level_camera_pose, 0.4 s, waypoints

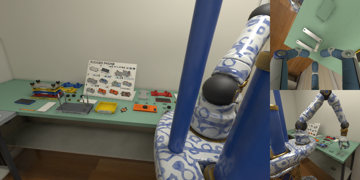R 613 440 722, 0 100 0, -1 0 100, 31, tips 0 -24 132, 20 12 133, -20 12 132. Base. Camera 504, 2 40 92, 100 -5 0
R653610431500600500499500600031t500500500i500500500m500500500 B500500500

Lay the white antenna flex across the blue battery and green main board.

R653621434500600500498500600032
